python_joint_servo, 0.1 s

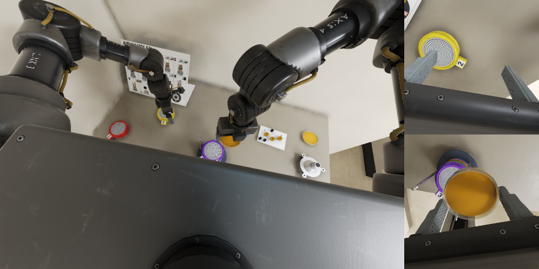R joints 106 1 -106 136 -68 0 26, 314 -55 285, 0 0 -100, 29 -96 0, 86. L joints 88 33 -121 107 -60 -10 -84, 461 258 133, 0 0 -100, -91 -41 0, 110. Torso joints 880. Base. Camera 107 13 751, 39 8 -92, 20 -98 0
right.servo_j([1.845, 0.011, -1.854, 2.368, -1.182, -0.003, 0.451])
right.gripper.move(0.086)
left.servo_j([1.543, 0.583, -2.115, 1.864, -1.041, -0.175, -1.474])
left.gripper.move(0.110)
torso.move(0.880)
base.move(0.000, 0.000, 0.000)

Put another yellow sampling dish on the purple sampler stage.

right.servo_j([1.827, -0.118, -1.829, 2.314, -1.184, -0.005, 0.532])
right.gripper.move(0.083)
left.servo_j([1.486, 0.618, -2.124, 1.671, -0.981, -0.125, -1.566])
